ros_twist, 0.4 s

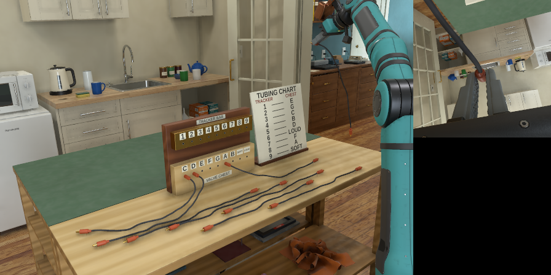R -49 -797 483, 36 -74 -57, 90 44 -1, 12. Base. Camera 610 638 568, -13 -95 -30, -99 14 -4

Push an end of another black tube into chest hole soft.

twist: {linear: {x: 0.165, y: 0.126, z: -0.169}, angular: {x: 0.07, y: 0.04, z: 0.01}}
gripper: {position: 0.000}
cmd_vel: {linear: {x: 0.000, y: 0.000}, angular: {z: 0.000}}
